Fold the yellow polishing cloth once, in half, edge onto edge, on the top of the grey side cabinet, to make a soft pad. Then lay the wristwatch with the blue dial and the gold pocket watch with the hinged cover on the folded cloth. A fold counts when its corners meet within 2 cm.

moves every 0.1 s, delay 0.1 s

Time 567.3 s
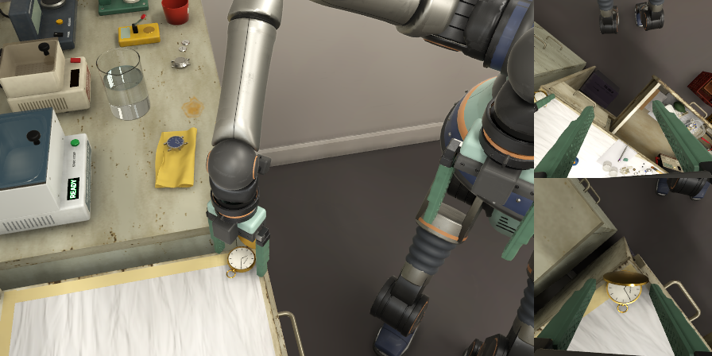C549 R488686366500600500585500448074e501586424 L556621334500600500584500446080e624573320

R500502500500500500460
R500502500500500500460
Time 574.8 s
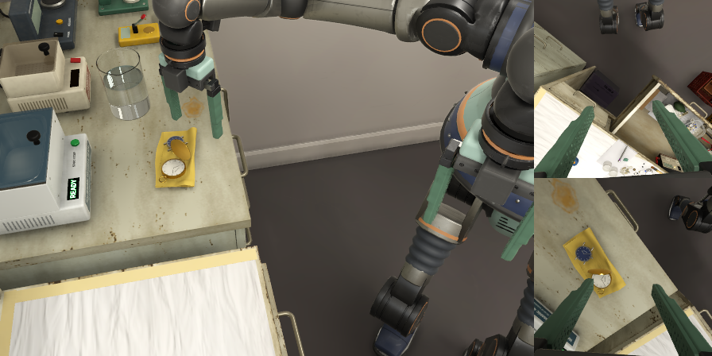C549 R467656417500600500585500447080e509623469 L556621334500600500584500446080e624574321

done
